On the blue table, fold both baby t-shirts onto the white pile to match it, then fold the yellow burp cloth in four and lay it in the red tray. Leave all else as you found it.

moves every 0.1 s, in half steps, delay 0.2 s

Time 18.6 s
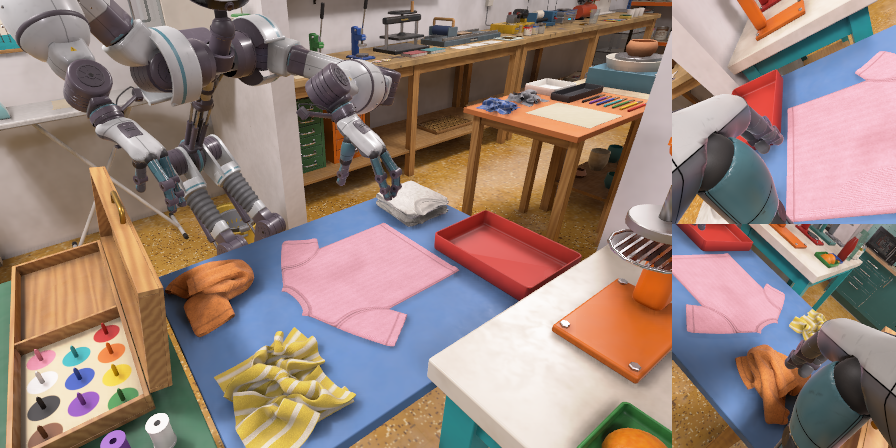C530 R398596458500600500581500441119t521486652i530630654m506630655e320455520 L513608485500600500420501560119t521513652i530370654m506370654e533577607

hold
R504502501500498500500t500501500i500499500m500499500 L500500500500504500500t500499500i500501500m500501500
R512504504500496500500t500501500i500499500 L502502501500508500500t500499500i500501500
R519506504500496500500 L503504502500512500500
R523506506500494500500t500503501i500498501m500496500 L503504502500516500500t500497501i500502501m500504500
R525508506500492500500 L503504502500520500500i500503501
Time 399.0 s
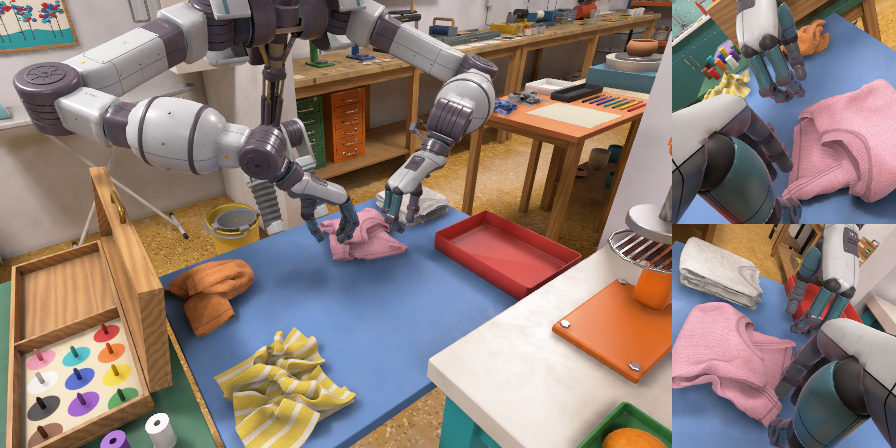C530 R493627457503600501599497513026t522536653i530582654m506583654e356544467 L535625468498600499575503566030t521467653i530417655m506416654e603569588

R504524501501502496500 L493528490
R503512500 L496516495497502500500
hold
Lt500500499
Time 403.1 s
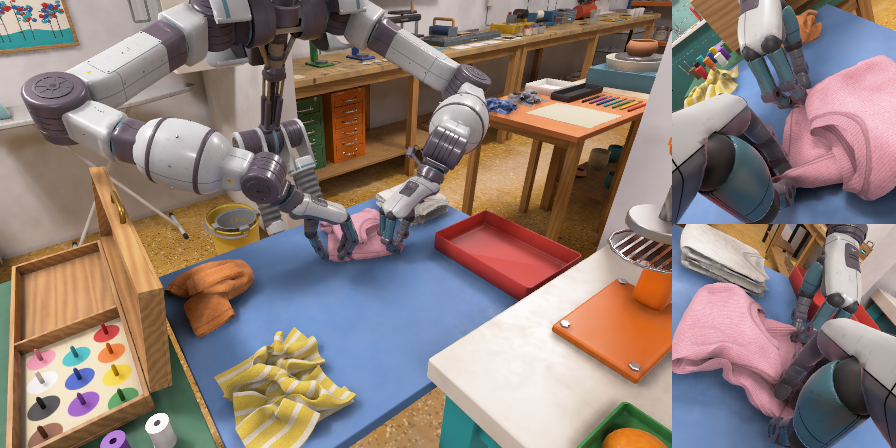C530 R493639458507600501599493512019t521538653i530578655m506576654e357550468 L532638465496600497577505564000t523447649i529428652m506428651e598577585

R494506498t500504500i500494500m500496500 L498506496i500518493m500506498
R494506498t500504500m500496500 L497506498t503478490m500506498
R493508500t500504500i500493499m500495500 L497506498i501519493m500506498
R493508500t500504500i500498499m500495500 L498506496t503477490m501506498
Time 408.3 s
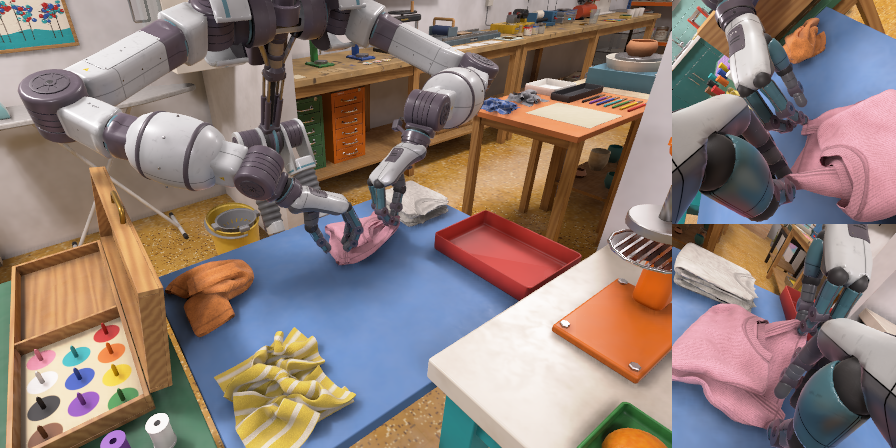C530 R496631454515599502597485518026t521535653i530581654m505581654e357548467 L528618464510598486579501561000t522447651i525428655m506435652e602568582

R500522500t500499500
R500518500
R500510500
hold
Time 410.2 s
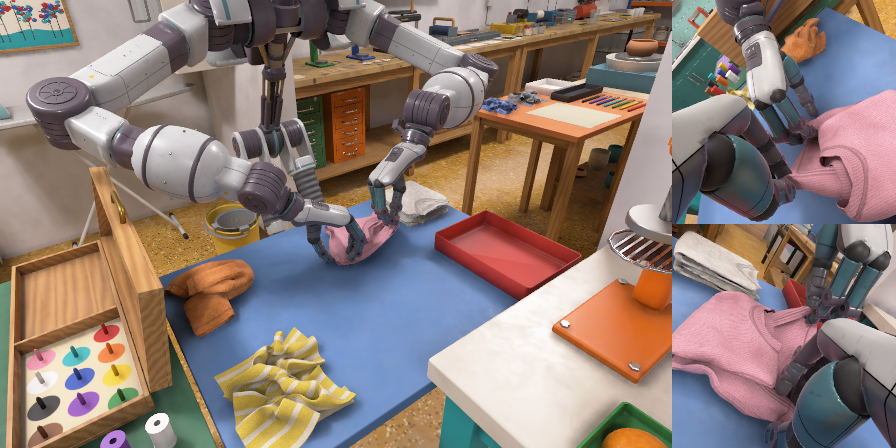C530 R497638454516599503597483517032t522532653i530584654m505585654e358553468 L528618464510598486579501561000t522447651i525428655m506435652e602568583

hold
Rt499501500m500499500 L500500500
Rt500502500i500499500
R503506500t500508498i500495499m501497499
Rt501518495i500489497m501495498
R504506501t502525493i499485496m501492498
Rt503524492i499485495m500492497
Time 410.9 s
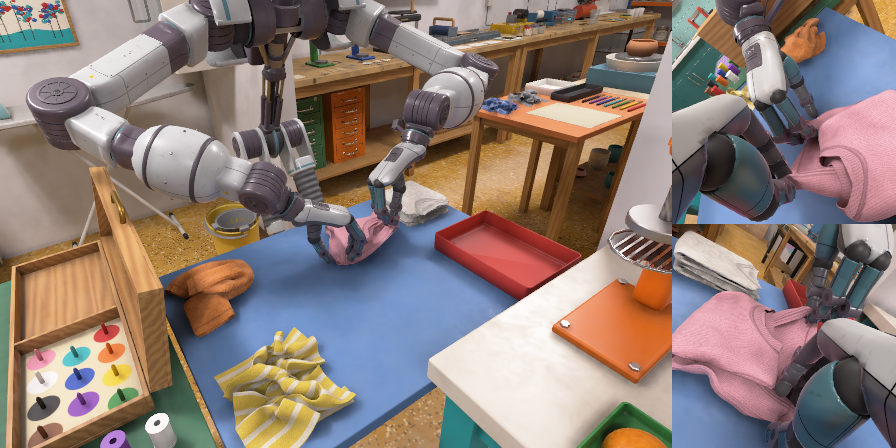C530 R497639454516599503597483517026t522535652i530581654m506583654e358553468 L528618464510598486579501561000t522447651i525428655m506435652e602568583

R503500500t502521492i499486495m500491497
R503504500t502518493i500486496m500492498
R504506501i500486495
R504506501t503519492i500484494m500495499
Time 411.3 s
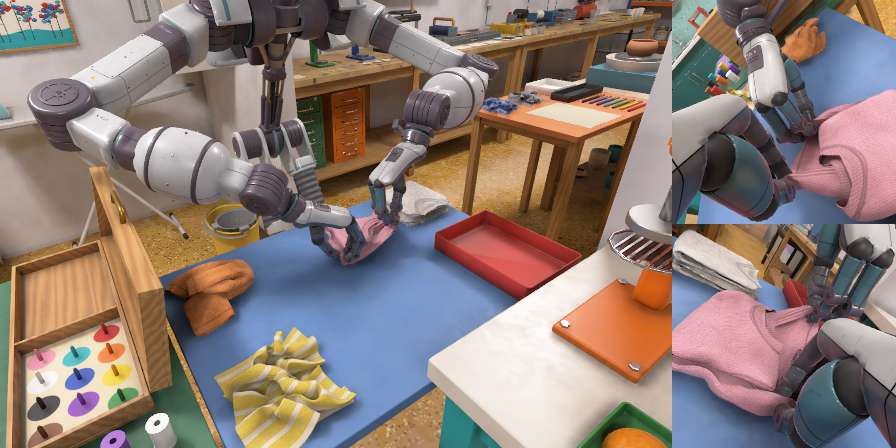C530 R498639454517599503597483517000t523553648i529572652m506573651e359553468 L528618464510598486579501561000t522447651i525428655m506435652e602568583

R504506501t503520492i500482494m500495499
R503508502t503520491m500494498
Rt503521491i500481493m500495499
R502508501t502522490i499480492m500494498
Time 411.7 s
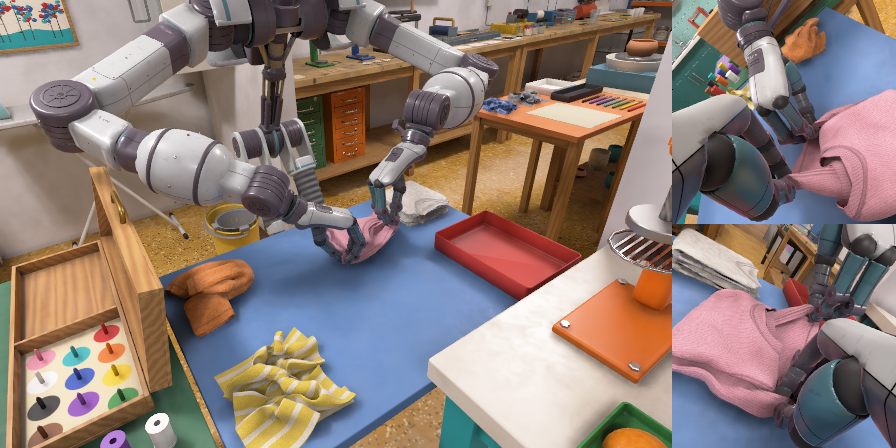C530 R499640454517598503597483517000t523553649i530573653m506569651e360554467 L528618464510598486579501561000t522447651i525428655m506435652e602568583

R502508501
R502506501t502523490i499479492
R502506501
Rm501494498
Rt503524489
Ri497479492
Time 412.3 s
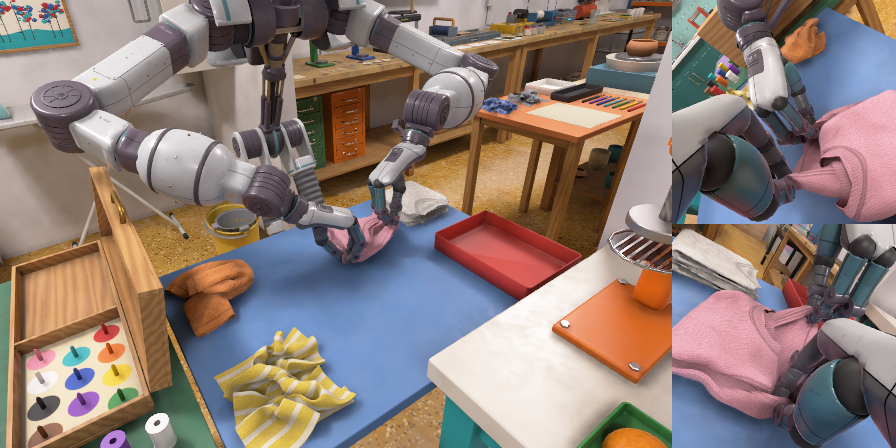C530 R500640455517598503597482517000t523553650i532571653m506568651e360554467 L528618464510598486579501561000t522447651i525428655m506435652e602568583

hold
Ri497479491m500493497
Rt503526488i498478491
R500508500m500493497
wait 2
R499506502t502527488m501493497
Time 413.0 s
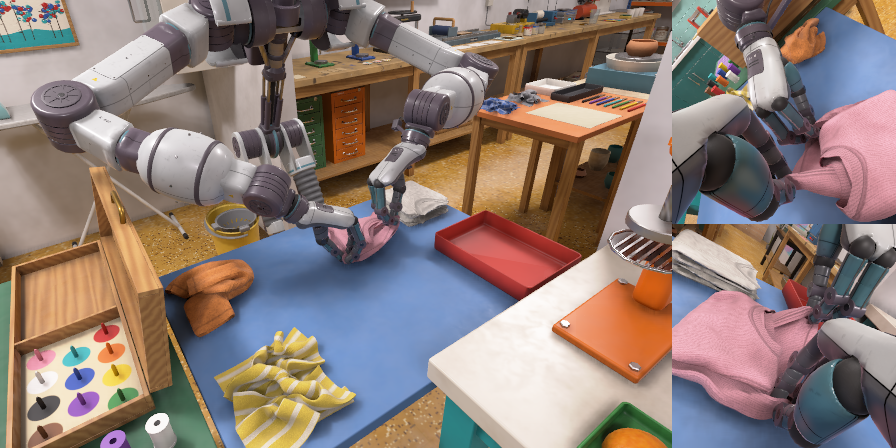C530 R500640455517598503597482517000t523553650i532571654m506567652e360554467 L528618464510598486579501561000t522447651i525428655m506435652e602568583

R497498500499498502500 L500498500
R497490498497496500500 L498496499498500499500
R498478496497494500500i495478490m500492496 L498494499
R496470495497494500500t502527487i495477490 L497492500498500499500
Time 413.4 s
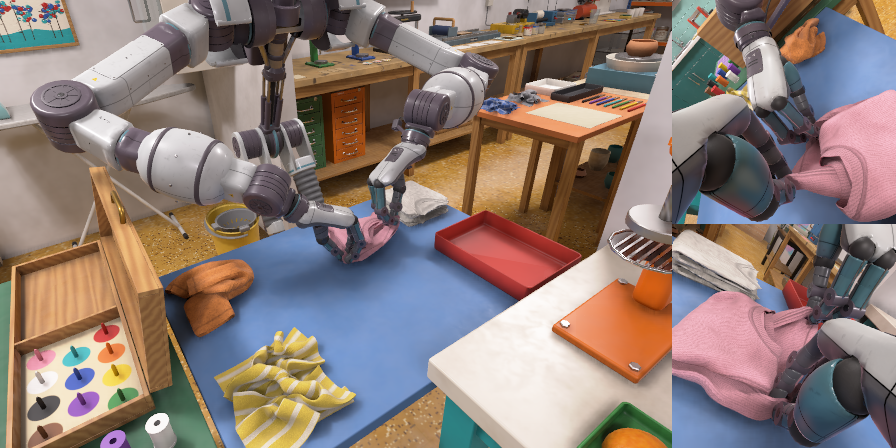C530 R500639455517598502597483518000t524553651i534570654m507567652e360554467 L528618464510598485579501561000t522447651i525428655m506435652e602568583

R493464495497494500500 L496490502498500499500
R493460495497494500500 L496488502498500499500
R493456495494492501500 L496484502497500498500
R492454494493490500500 L494482501
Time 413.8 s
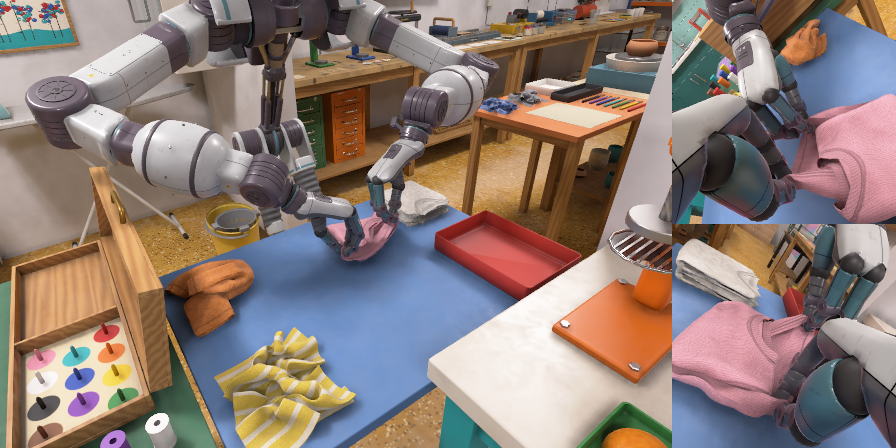C530 R499632453517599501596483522000t521554651i529571655m506567652e359552467 L527616464511598484579501561000t522447651i525428655m506435652e602567583

R489454495491490499500 L493482503494500498500
R489454495487492498500e484472501 L492480504492502497500
R488452496484492498500 L491476506491502496500
R486450495484492498500 L492472504491502496500
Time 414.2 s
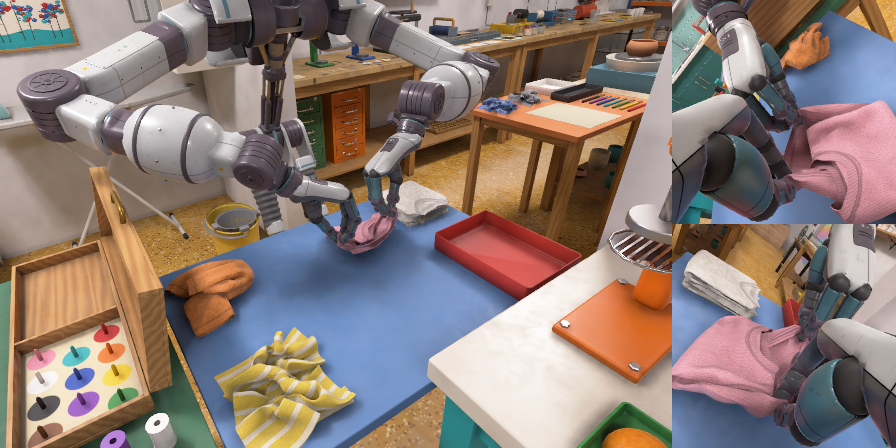C530 R497623452518598496594484529000t521554651i529571655m506567652e356548468 L526612464513597481579502561000t522447651i525428655m506435652e603566583

R485452494485490497500 L490470503491502496500
R485454494485490497500 L489468502492502497500
R485454494485492497500 L488468504492500497500
R485456494486492500500 L489468505491500496500
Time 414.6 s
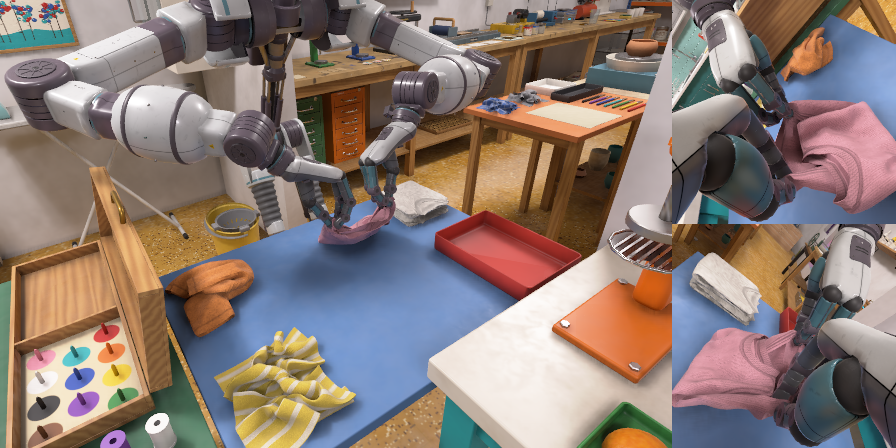C530 R494612450521597485592486537000t521554651i529571655m506567652e352543469 L524606465515595474580504560000t522447651i525428655m506435653e604565584

R486460492486492500500 L489468505491502496500
R487462494487492498500 L490468503492502497500e506484499
R486466495490494498500 L490472503494500498500
R486470492490496498500 L490474503494500498500
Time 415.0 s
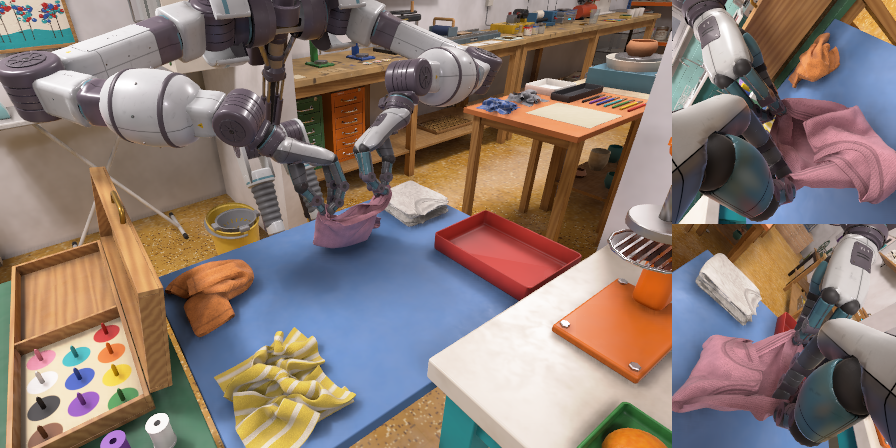C530 R491603448523594476589489544000t521554651i529571655m506567652e347539471 L522599466517593468581505559000t522447651i525428655m506435653e605564584

R489476495491496499500 L492476504
R492480497493496500500 L494478501497502498500
R494488498 L497488500
hold
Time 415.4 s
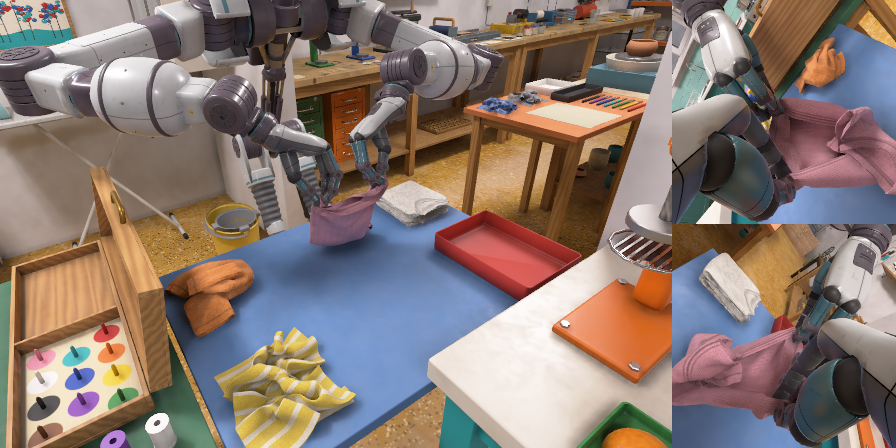C530 R489596447526592470588491548000t521554651i529571655m506567652e344536473 L520593466518592464581506558000t522447651i525428655m506435653e605561584

hold
hold
hold
hold
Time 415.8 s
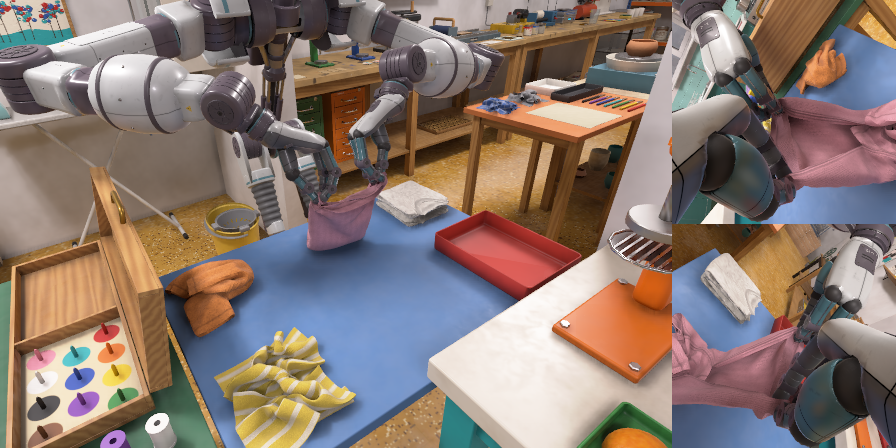C530 R488595447526591469587492548000t521554651i529571655m506567652e343535474 L520592466519591464581506558000t522447651i525428655m506435653e605561583

hold
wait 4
R498490503497498498500 L498490503498500499500
R494478505494498498500 L493480507495498497500
R488468506494498498500 L489470509493498495500
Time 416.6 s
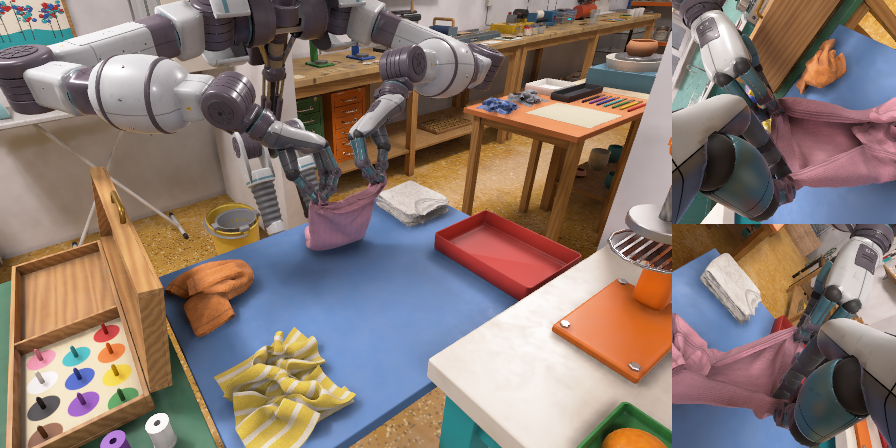C530 R488595447526591469587492548000t521554651i529571655m506567652e343535474 L520592466519591464581506558000t522447651i525428655m506435653e605561583

R486464510492498497500 L486466512495500494500
R485460511491498499500 L485462514495500494500
R485458511491498499500 L482458515493500493500
R484454513490498498500 L482454515493500493500
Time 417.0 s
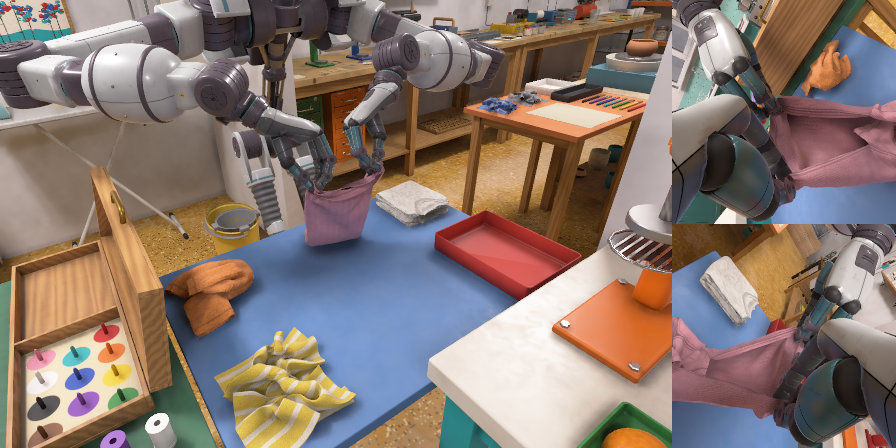C530 R486588448528589464586493550000t521554651i529571655m506567652e340533476 L518586468522589460581506558000t522447651i525428655m506435653e606559583

R482450515488498496500 L483452517494500491500
R481448516488498496500 L479448519493500490500
R481446516488496496500 L479446519491500491500e503468482
R482446519488496496500e478474521 L482446519491498491500
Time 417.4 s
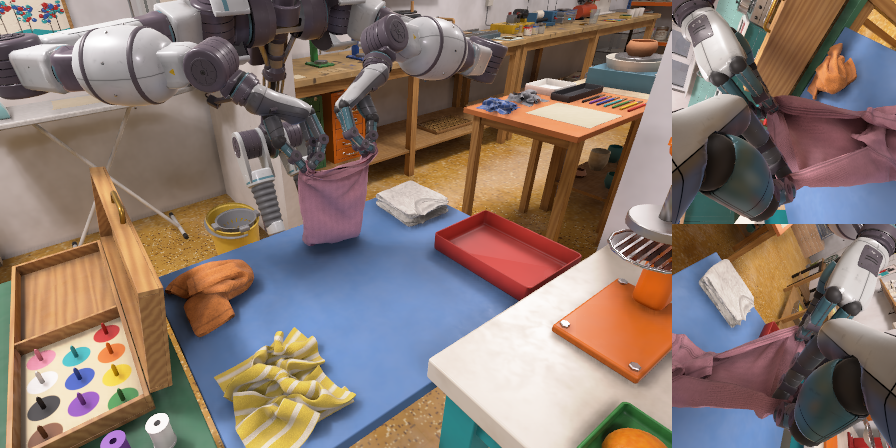C530 R482578450530585457586495552000t521554651i529571655m506567652e335530480 L515576472528585456581504558000t522447651i525428655m506435653e606555581

R482446519490498498500 L483446520491498491500
R482444519491500496500 L483444520493500493500
R482448519492500497500 L483446520496500495500
R482448519495500497500 L483448520495500497500
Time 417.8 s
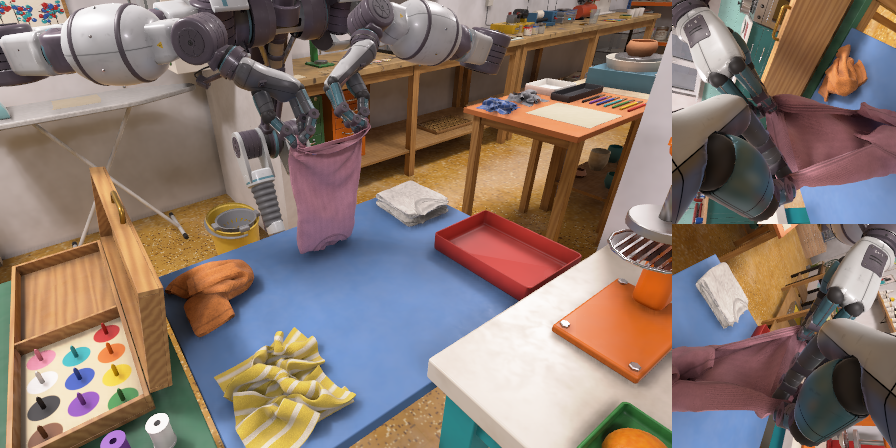C530 R478565454533580451584498553000t521554651i529571655m506567652e329525484 L511564476533580450581503558000t522447651i525428655m506435653e606549577

R483450520495498497500 L483450520495500497500
R485452518495500497500 L485452518495500497500
R487456518495500497500 L486452517495500497500
R488462516497500498500 L488460516495500497500
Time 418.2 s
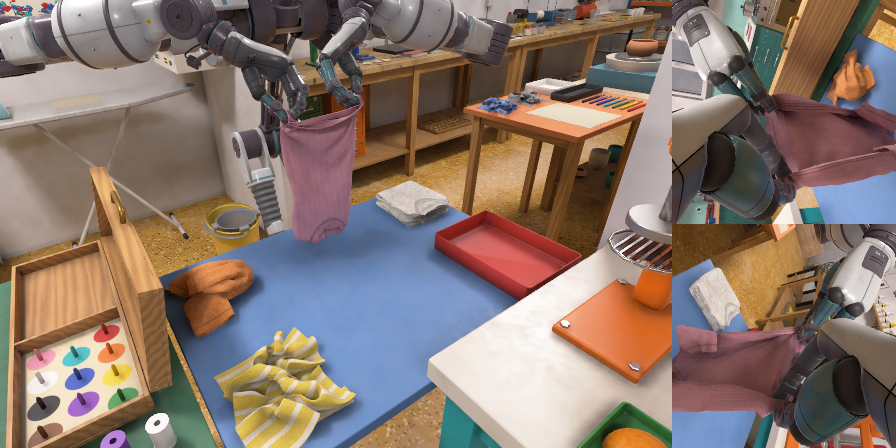C530 R475556457536577448584498554000t521554651i529571655m506567652e324522489 L508554480535578448581503558000t522447651i525428655m506435653e606543574

R490466515497500498500 L490464515
R491470513 L492470511498500499500
R493476510498500499500 L493476510497500498500
R497488505 L495486507
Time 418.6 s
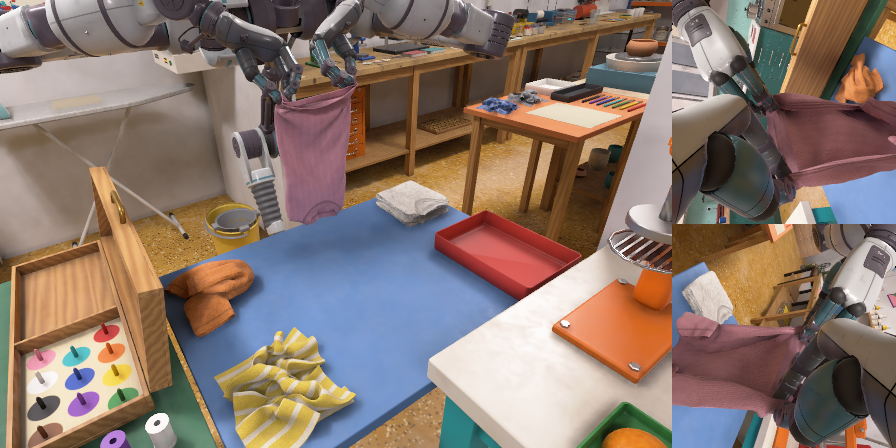C530 R472546461537575445584498554000t521554651i529571655m506567652e321520493 L505544483536575445581503558000t522447651i525428655m506435653e606537571

R499496502
hold
hold
hold
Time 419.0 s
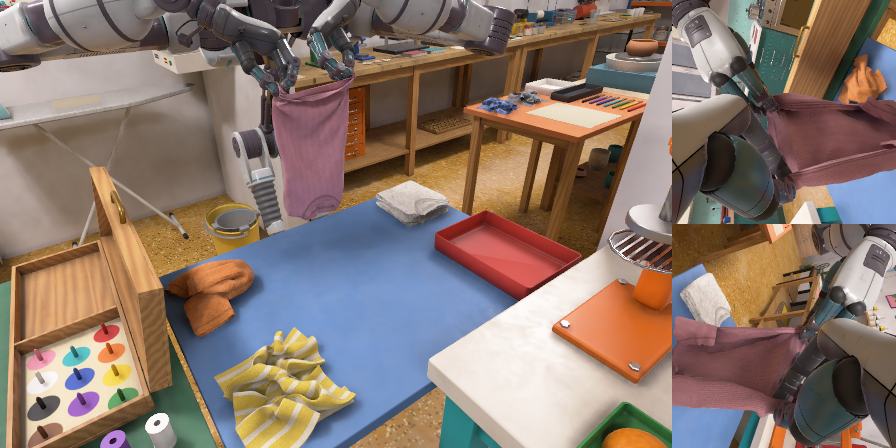C530 R471543462537574445584497554000t521554651i529571655m506567652e320519494 L504541484537574444581503558000t522447651i525428655m506435653e605535570

hold
hold
hold
hold
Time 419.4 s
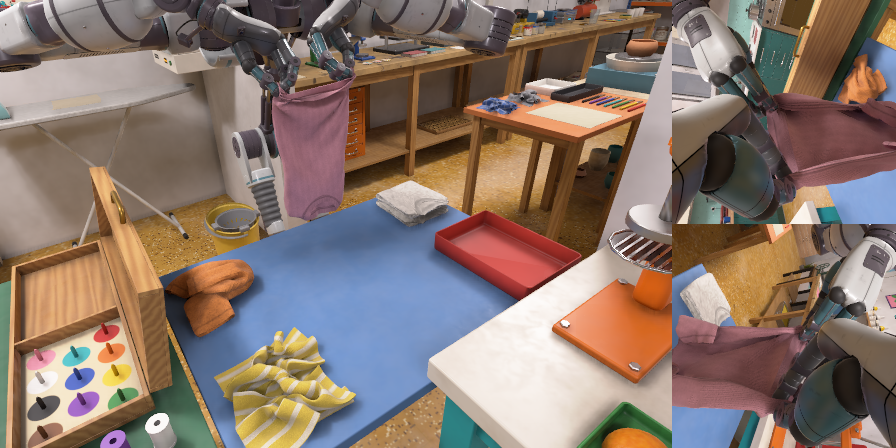C530 R471543462537574445584497554000t521554651i529571655m506567652e320519494 L504541484537574444581503558000t522447651i525428655m506435653e605535570

hold
hold
hold
hold
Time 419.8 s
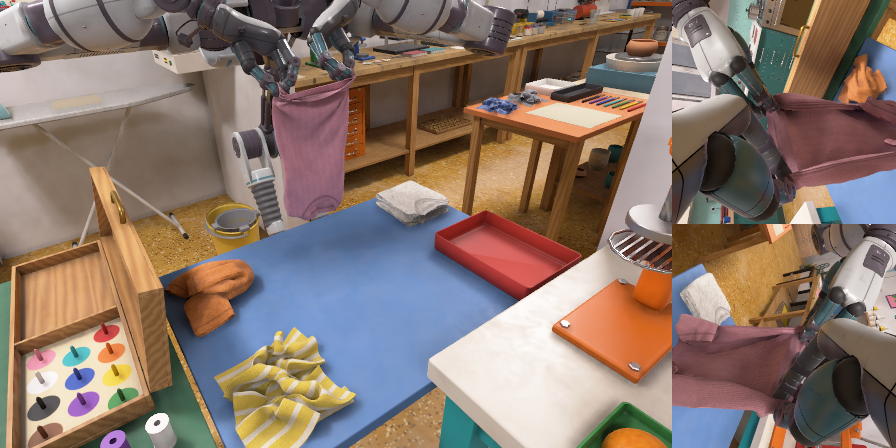C530 R471543462537574445584497554000t521554651i529571655m506567652e320519494 L504541484537574444581503558000t522447651i525428655m506435653e605535570

hold
hold
hold
hold
